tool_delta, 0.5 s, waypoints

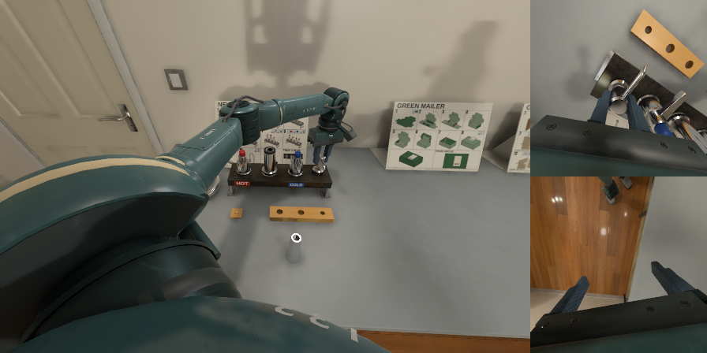R 494 140 -47, 0 100 1, -31 -1 95, 110. L 202 381 549, 0 100 -1, -95 -1 -31, 29. Base. Head 47 40. Camera 533, 0 64 76, 100 0 0

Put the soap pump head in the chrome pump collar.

R500500500 L500500517500500500492 B500500500 E499500
